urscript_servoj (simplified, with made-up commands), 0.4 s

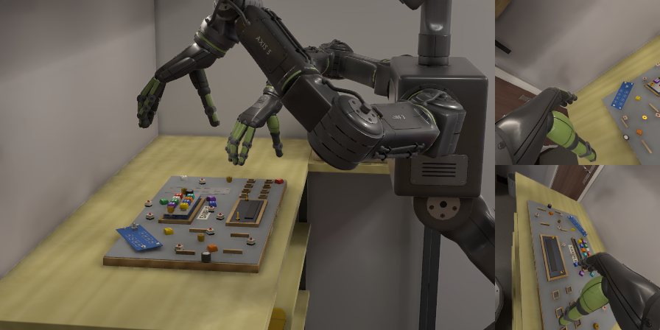R joints 94 59 -85 133 77 -62 34, 386 -112 119, 1 1 -100, 71 71 1, 96, tips 15 -12 123, 21 106 124, 4 106 125, -13 107 122, -28 104 102. L joints 103 62 -63 102 80 -97 37, 484 323 292, 0 -1 -100, -100 0 0, 96, tips 15 12 123, 21 -106 124, 4 -106 125, -13 -107 122, -28 -104 102. Torso joints 334. Base. Camera 218 1702 581, 10 -96 -26, -99 -11 0
right: servoj([1.6452, 1.0245, -1.4890, 2.3160, 1.3513, -1.0814, 0.5898])
right: rq_move(0)
right: set_thumb([0.015, -0.012, 0.123])
right: set_index([0.021, 0.106, 0.124])
right: set_middle([0.004, 0.106, 0.125])
right: set_ring([-0.013, 0.107, 0.122])
right: set_little([-0.028, 0.104, 0.102])
left: servoj([1.7904, 1.0785, -1.1045, 1.7738, 1.3960, -1.6937, 0.6400])
left: rq_move(0)
left: set_thumb([0.015, 0.012, 0.123])
left: set_index([0.021, -0.106, 0.124])
left: set_middle([0.004, -0.106, 0.125])
left: set_ring([-0.013, -0.107, 0.122])
left: set_little([-0.028, -0.104, 0.102])
set_torso([0.334])
set_base([0.000, 0.000, 0.0000])

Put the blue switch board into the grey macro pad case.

right: servoj([1.6449, 1.0324, -1.4876, 2.3219, 1.3531, -1.0797, 0.5883])
left: servoj([1.7940, 1.0772, -1.1038, 1.7808, 1.3966, -1.6983, 0.6463])
set_base([0.007, 0.014, -0.0219])
